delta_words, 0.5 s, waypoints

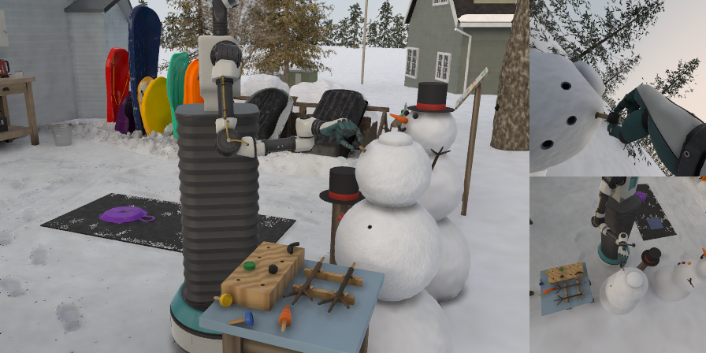R 325 385 1725, 49 56 -66, 59 -78 -23, 13, tips 17 27 124, 16 65 125, 6 45 62, -10 43 56, -22 42 51. Base. Camera 1451, 0 28 96, 100 0 0

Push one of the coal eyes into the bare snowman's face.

R right 11 down 9 away 1 tipaway 0 close 13t501517495i502483495m500499501r500500500l500500500 B500500500
